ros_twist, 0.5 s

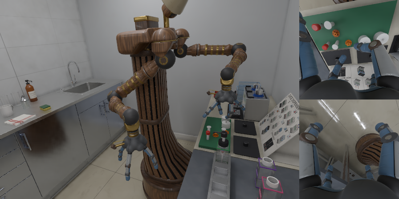R 3 -617 56, 0 0 -100, 0 100 0, 195, tips 0 -110 179, 109 0 179, 0 109 179, -109 0 179. L 446 -142 157, 0 0 -100, -55 84 0, 42, tips 0 34 179, 146 0 158, 0 -28 178, -145 0 158. Base. Camera 383 -1243 695, -37 86 -36, 93 36 -9

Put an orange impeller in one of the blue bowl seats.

right_twist: {linear: {x: 0.000, y: 0.000, z: 0.000}, angular: {x: 0.00, y: 0.00, z: 0.00}}
right_gripper: {position: 0.195}
right_thumb: {thumb_x: 0.000, thumb_y: 0.000, thumb_z: 0.000}
right_index: {index_x: 0.000, index_y: 0.000, index_z: 0.000}
right_middle: {middle_x: 0.000, middle_y: 0.000, middle_z: 0.000}
right_ring: {ring_x: 0.000, ring_y: 0.000, ring_z: 0.000}
left_twist: {linear: {x: -0.080, y: -0.101, z: -0.107}, angular: {x: 0.01, y: 0.00, z: -0.69}}
left_gripper: {position: 0.038}
left_thumb: {thumb_x: 0.000, thumb_y: -0.008, thumb_z: 0.004}
left_index: {index_x: 0.003, index_y: -0.001, index_z: -0.003}
left_middle: {middle_x: 0.000, middle_y: -0.014, middle_z: 0.005}
left_ring: {ring_x: -0.005, ring_y: 0.000, ring_z: -0.005}
cmd_vel: {linear: {x: 0.000, y: 0.000}, angular: {z: 0.000}}
